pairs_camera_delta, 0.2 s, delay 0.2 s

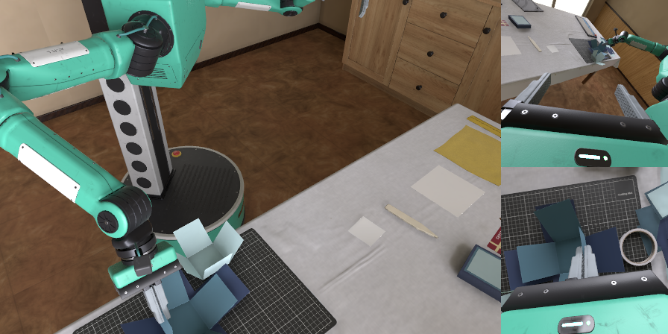R -164 270 696, 25 93 26, -81 34 -48, 2. L 268 -469 1087, -26 87 -42, -93 -35 -14, 110. Camera 1514, -1 -73 -68

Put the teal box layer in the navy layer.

R: position x=+1 y=+11 z=+21 rotation rx=+0.1 ry=-0.7 rz=+0.0 grip=+13 | L: position x=+0 y=+0 z=+0 rotation rx=-0.1 ry=+0.0 rz=-0.1
